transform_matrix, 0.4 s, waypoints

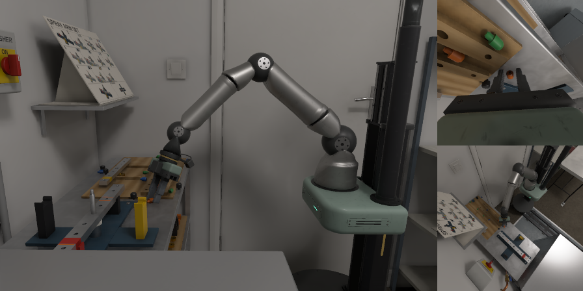R 673 145 16, 33 33 -88, -71 71 0, 25. Base. Camera 478 1070 403, -1 -97 -23, -100 1 1
matrix: -0.625 -0.705 0.334 0.673 -0.624 0.709 0.330 0.145 -0.469 -0.002 -0.883 0.016; gripper: 0.025
base: 0.000 0.000 0.000

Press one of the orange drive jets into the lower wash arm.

matrix: -0.625 -0.705 0.334 0.673 -0.624 0.709 0.330 0.145 -0.469 -0.002 -0.883 0.022; gripper: 0.000
